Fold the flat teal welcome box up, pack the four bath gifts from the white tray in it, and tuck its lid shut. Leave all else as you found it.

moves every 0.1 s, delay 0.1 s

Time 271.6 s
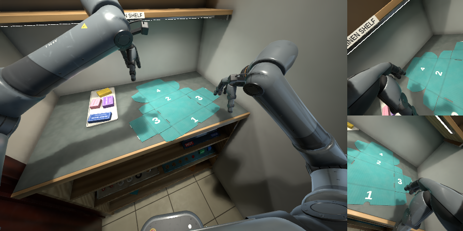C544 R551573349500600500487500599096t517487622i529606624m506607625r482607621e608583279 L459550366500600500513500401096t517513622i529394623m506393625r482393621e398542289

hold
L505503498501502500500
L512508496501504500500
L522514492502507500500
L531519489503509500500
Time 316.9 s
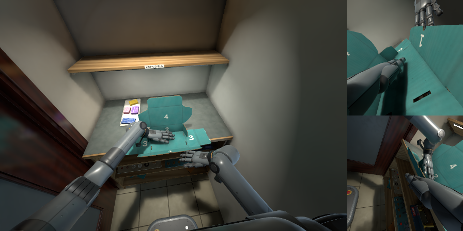C543 R531659317505600497413506549028t558603574i533643597m506653601r478642599e587617232 L474673358515599500406514469030t558397574i533356595m506346600r478355597e423610271

R499501540501495500500r499506494 Li500503503
R499503530r499505494
R500498504500505500500r500504495 Li500501500m500518516
R501494482499510500500r500503496 Li500498498
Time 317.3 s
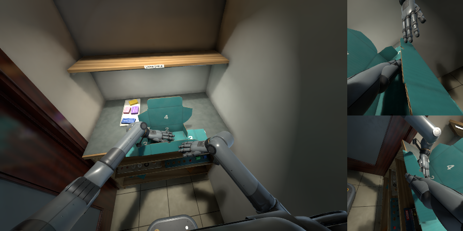C543 R530658329506600497410507544028t558603574i533643597m506653601r478644598e586617241 L474673357514599500406513469027t558397574i533359598m506347601r478355597e423610270

R501495471499513499500r500504495 Lm500518515
R502498471499514499500e492498458
R501504475499515500500
R500509478499516500500r500501498
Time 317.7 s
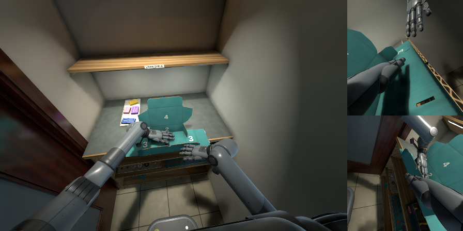C543 R531656317506600496420507560028t558603574i533643597m506653601r478647593e584617225 L474673358514599500406513469028t558397574i533357596m506348601r478355597e423610271

R500511479500516500500 Lm500518516
R500510481500515500500r500498502
R500508486499512500500r500497504
R499506492499508499500
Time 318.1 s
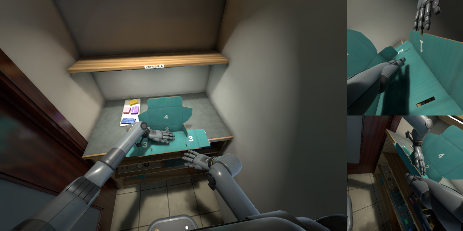C543 R531660307504600494436507576028t558603574i533643597m506653601r478647593e577614210 L475673358513599500406513469028t558397574i533357596m506347601r478355597e423610271

Rr500498503
R499502501
hold
hold
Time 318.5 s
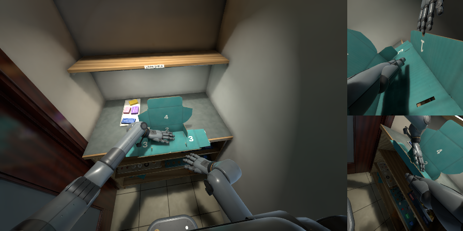C543 R531661305505600494440508579028t558603574i533643597m506653601r478644597e576613208 L475673358513599500406513469028t558397574i533357596m506347601r478355597e423610271

Lm500519517
R500501502
R500500501
Lm500518517
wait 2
R501501503 Lm500517516
